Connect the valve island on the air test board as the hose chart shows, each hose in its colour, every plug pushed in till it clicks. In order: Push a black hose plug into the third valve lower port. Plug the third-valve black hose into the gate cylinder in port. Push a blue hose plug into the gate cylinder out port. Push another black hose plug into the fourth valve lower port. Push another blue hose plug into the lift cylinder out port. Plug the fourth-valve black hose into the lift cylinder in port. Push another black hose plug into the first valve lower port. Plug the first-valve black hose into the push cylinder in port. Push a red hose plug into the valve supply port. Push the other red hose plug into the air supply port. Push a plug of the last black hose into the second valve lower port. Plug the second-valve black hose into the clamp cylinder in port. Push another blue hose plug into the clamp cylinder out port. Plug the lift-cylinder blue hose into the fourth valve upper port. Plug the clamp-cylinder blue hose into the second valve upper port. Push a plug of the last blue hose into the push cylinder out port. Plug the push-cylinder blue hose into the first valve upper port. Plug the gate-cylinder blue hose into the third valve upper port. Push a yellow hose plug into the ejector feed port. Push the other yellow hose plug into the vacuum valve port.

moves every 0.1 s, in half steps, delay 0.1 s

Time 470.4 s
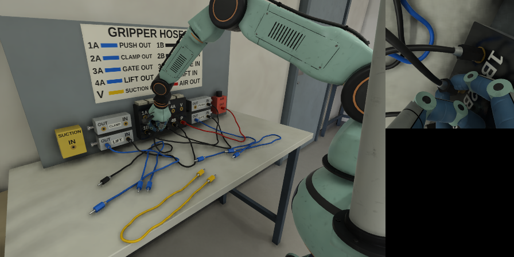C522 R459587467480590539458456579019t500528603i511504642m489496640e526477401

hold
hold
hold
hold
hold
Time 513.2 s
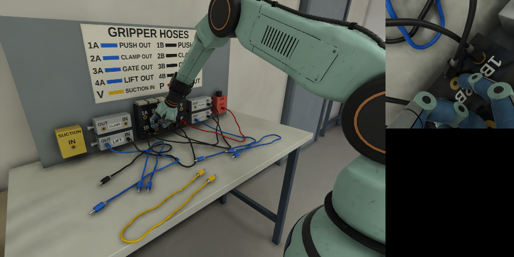C522 R461583467457584533434446552035t500529602i514513648m472507644e524480385

R499494498497500499500m506496497
Rm508486496
Ri501500500m505486497
Ri504498499m508500502
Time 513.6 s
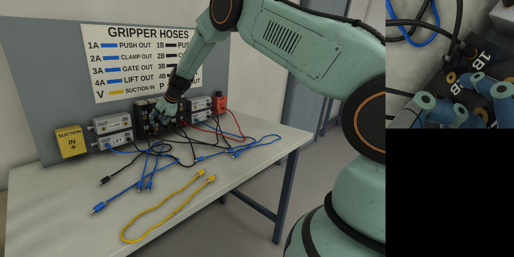C522 R461581466458585532435447554034t500529602i516514648m475507642e525478384

Rm506508503
Rm503509504
Rm499506503
Rm498503502
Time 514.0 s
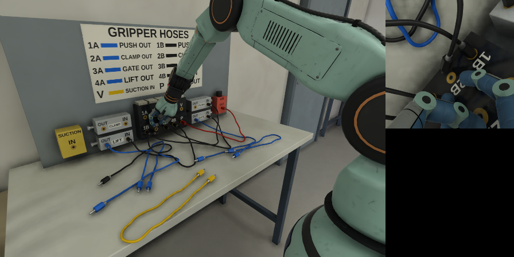C522 R462581466458585532435447554031t500529602i519512647m482508644e525478384

hold
hold
hold
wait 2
R502484487494506500500
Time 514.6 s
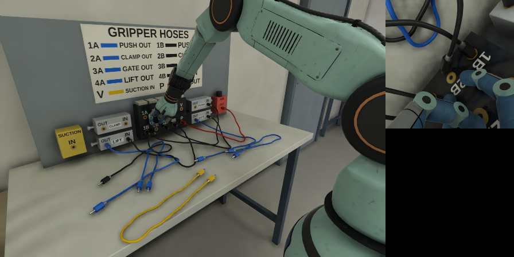C522 R462581466458585532435447554033t500529602i520512647m481511646e525478384

R504468473487514500500
R501468470479526499500
R496476474469538495500
R491482478470544491500
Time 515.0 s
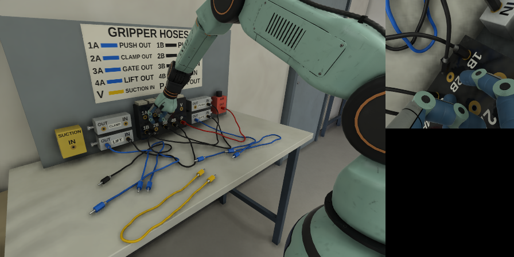C522 R462575461461588528442453566033t500529602i520512647m481511646e525474382

R489486478475548487500
R486490475480554483500
R484492476485558480500
R481492475493558479500
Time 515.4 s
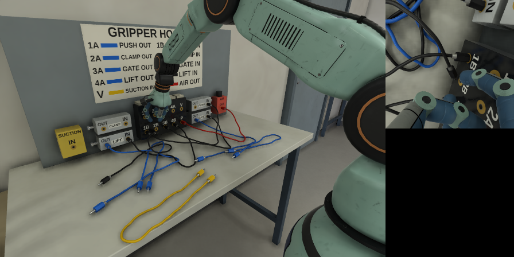C522 R460572456477595521468472590033t500529602i520512647m481511646e520475379

R478492471500556481500
R471494463504542486500
R468496460504524492500
R481498475
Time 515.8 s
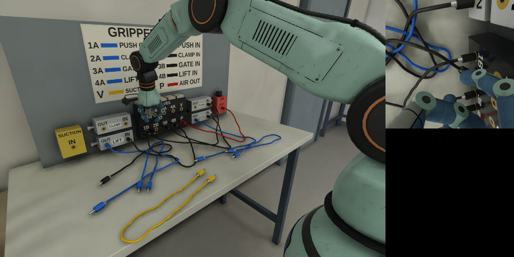C522 R455571450498597524501476597033t500529602i520512647m481511646e512480375

R495500491499502498500
hold
hold
R500528494500496500500
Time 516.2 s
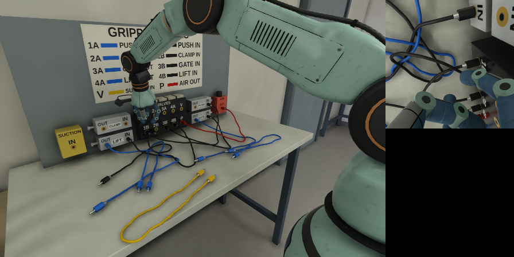C522 R453571446501597524505476597033t500529602i520512647m481511646e510480373

R502554487500492500500
R504564486500490500500
R503562489500490500500
R502552493
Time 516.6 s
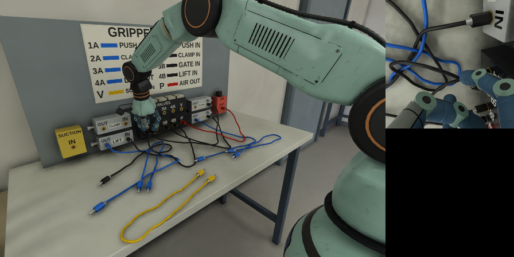C522 R453580444500597524500476597033t500529602i520512647m481511646e509482374

R501540497
R500520500
R500506500
hold
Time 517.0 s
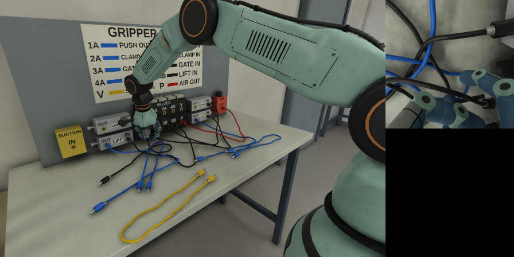C522 R453589443500597524498476597033t500529602i520512647m481511646e508486375

hold
Ri492495500m506496501
Ri487492493m513492493
Ri487492493m513492493
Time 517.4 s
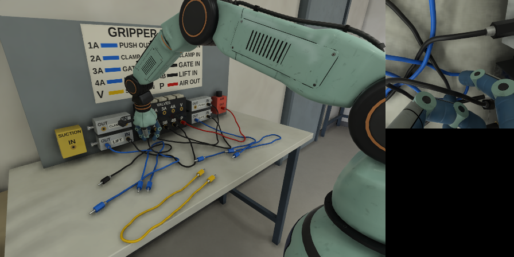C522 R453589443500597524498476597029t500529602i516510647m483510647e508486375

Ri487493492m513493492
Ri488493491m512493491
Ri488494491m512494491
Ri488494491m512495491
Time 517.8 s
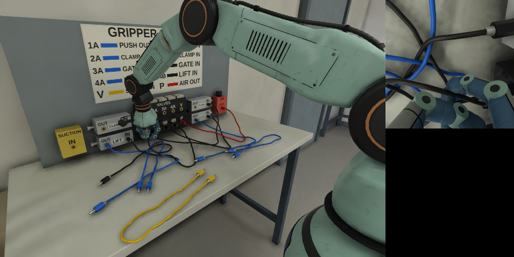C522 R453589443500597524498476597011t500529602i506501639m494501639e508486375

Rt500499498i488496491m511496492
Rm512497493
Rt500499498
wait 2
Ri509511507m491511507
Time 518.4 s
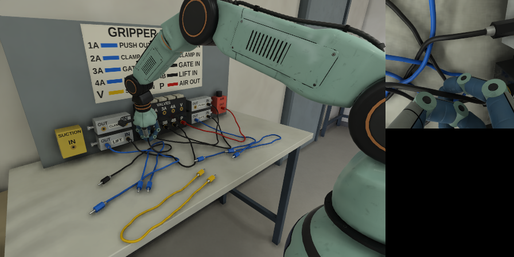C522 R453589443500597524498476597010t500528600i505497638m495497637e508486375

Rt500500501
Rt500500502i509510507m491510507
Rt500501502i506505504m493505505
hold
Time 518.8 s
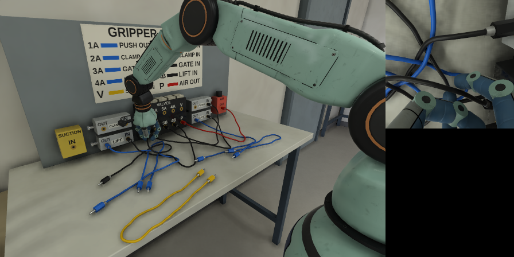C522 R453589443500597524498476597023t500528601i514508645m487508645e508486375

Rt500500498
hold
Rt500499498
hold
hold
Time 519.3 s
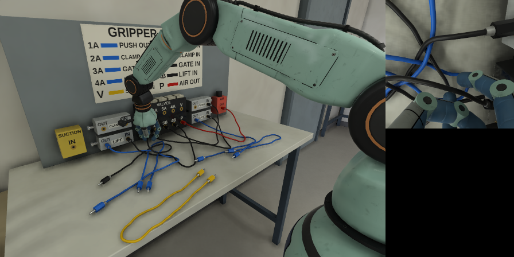C522 R453589443500597524498476597027t500528599i516509647m484509647e508486375

Rt500500501
R502498499
R504492499t500501502
R504490499t500501502
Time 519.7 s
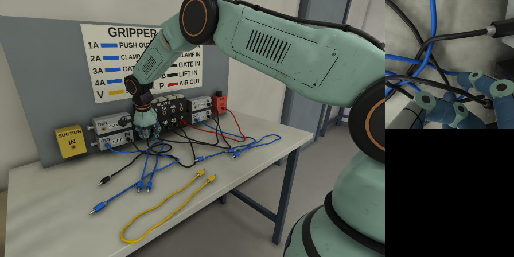C522 R454588443500597524498476597027t500528600i516509647m484509647e508486375

hold
Rt500500501
hold
hold
hold
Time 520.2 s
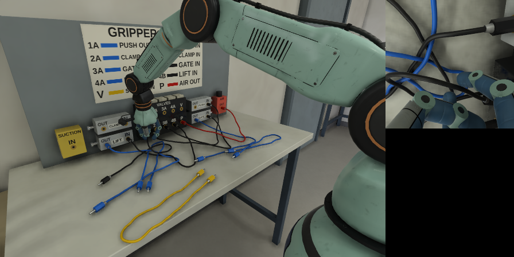C522 R454587443500597524498476597028t500528602i516510647m484509647e508485374

hold
hold
hold
hold
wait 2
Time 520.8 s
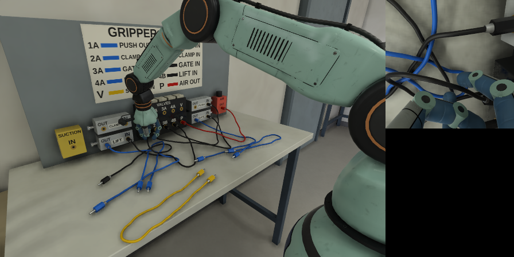C522 R454587443500597524498476597028t500528602i516510647m484509647e508485374

hold
hold
Ri489493495m512493495
Ri487492493m513492493
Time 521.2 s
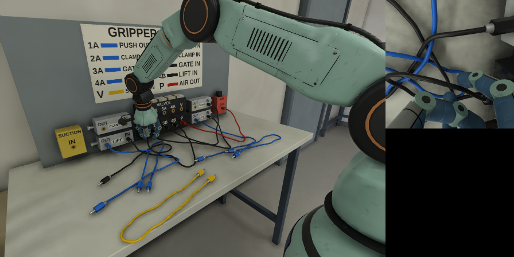C522 R454587443500597524498476597028t500528602i516510647m484509647e508485374

Ri487492492m513493492
Ri488493491m512493491
Ri487494491m513494491
Ri487495491m513495491
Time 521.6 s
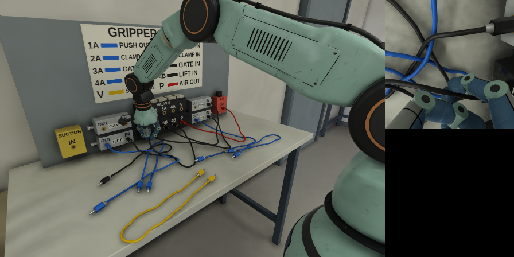C522 R454587443500597524498476597012t500528602i506502641m494501641e508485374

Rt500500498i487496491m513496491
Rt500499497i487497491m513497491
Ri487497491m514497491
Rm514498490
Rm514498491
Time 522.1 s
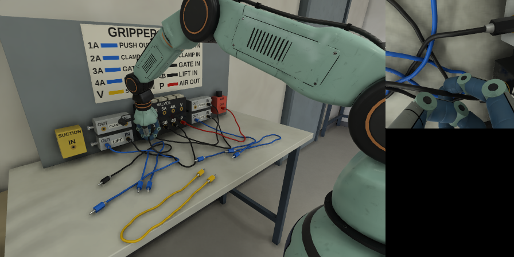C522 R454587443500597524498476597010t500528600i505497638m495497638e508485374

Rt500500501
R501498497
R508496487t500501502
R515492476t500501502
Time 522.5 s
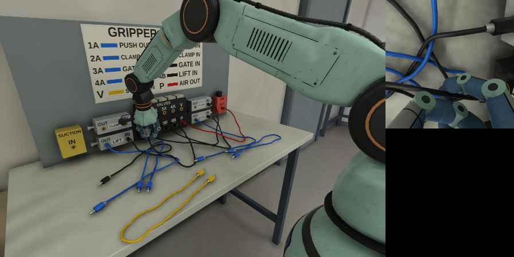C522 R454587443500597524498476597011t500527600i506497638m495497638e508484374

R520490470
R522490470t500499498
R520490470500500500500t500499497
R518490471500498500500
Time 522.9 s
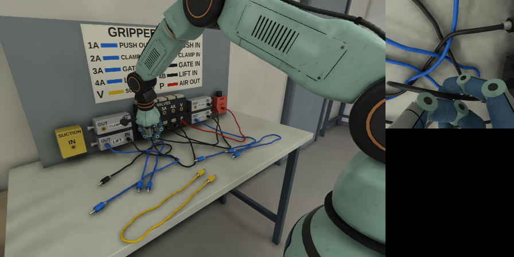C522 R458585437499597524498476597011t500528601i505497638m495497638e510477371

R511490475500484500500
R505492482500472500500
R501494483500468500500t500500501
R499494484498466501500
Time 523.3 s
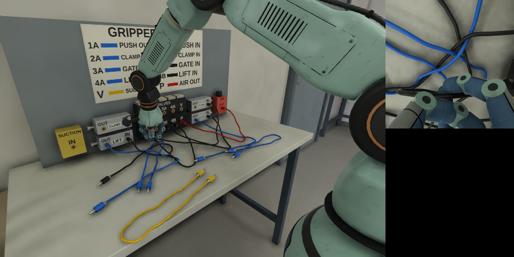C522 R460583431496597525487475596010t500527599i505497637m495497638e513470369

R499494484497464499500t500501502
R499492484500464500500t500501502
R499494484500466500500
R499492484500466500500t500499498
